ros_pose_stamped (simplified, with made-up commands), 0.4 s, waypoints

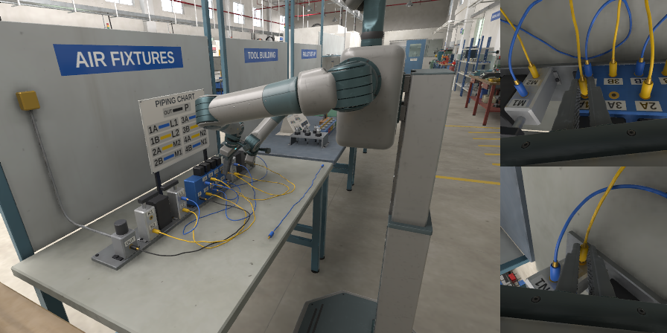R 685 -383 877, 35 -64 -69, -1 73 -68, 13. L 685 -98 934, 36 -18 -92, 0 98 -19, 13. Base. Camera -47 1017 1448, 44 -83 -35, -89 -46 -5
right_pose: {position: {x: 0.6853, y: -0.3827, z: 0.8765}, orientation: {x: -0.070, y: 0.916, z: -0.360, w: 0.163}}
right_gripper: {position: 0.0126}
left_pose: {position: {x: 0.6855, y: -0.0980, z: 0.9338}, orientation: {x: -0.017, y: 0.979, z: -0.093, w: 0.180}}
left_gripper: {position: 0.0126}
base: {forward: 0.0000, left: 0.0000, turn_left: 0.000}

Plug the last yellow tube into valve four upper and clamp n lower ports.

right_pose: {position: {x: 0.7054, y: -0.3825, z: 0.8769}, orientation: {x: -0.064, y: 0.916, z: -0.358, w: 0.168}}
right_gripper: {position: 0.0000}
left_pose: {position: {x: 0.7054, y: -0.0978, z: 0.9336}, orientation: {x: -0.022, y: 0.978, z: -0.092, w: 0.184}}
left_gripper: {position: 0.0000}
base: {forward: -0.0008, left: 0.0001, turn_left: -0.001}
